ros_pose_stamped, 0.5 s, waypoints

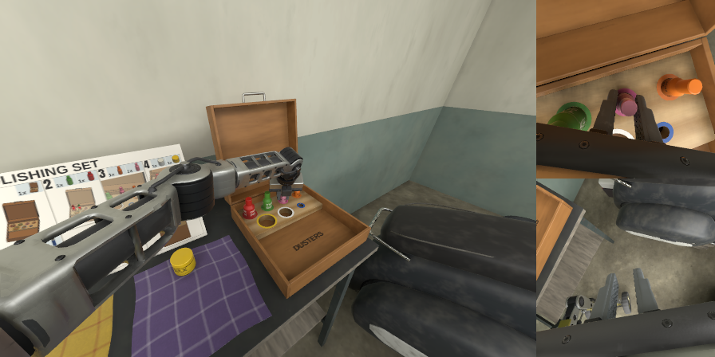R 338 -340 269, 35 1 -94, 0 -100 -1, 22. L 678 108 51, 41 12 -91, 30 -95 0, 22. Base. Head 15 30. Camera 127 23 453, 84 22 -50, 25 -97 0
right_pose: {position: {x: 0.3378, y: -0.3399, z: 0.2686}, orientation: {x: -0.984, y: -0.001, z: -0.176, w: 0.005}}
right_gripper: {position: 0.0216}
left_pose: {position: {x: 0.6781, y: 0.1075, z: 0.0515}, orientation: {x: -0.965, y: -0.147, z: -0.215, w: 0.031}}
left_gripper: {position: 0.0224}
base: {forward: 0.0000, left: 0.0000, turn_left: 0.000}
head: {pan: 0.254, tilt: 0.528}

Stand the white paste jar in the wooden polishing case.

right_pose: {position: {x: 0.3382, y: -0.3399, z: 0.2684}, orientation: {x: -0.984, y: -0.001, z: -0.176, w: 0.005}}
left_pose: {position: {x: 0.6781, y: 0.1075, z: 0.0495}, orientation: {x: -0.965, y: -0.147, z: -0.215, w: 0.031}}
left_gripper: {position: 0.0344}
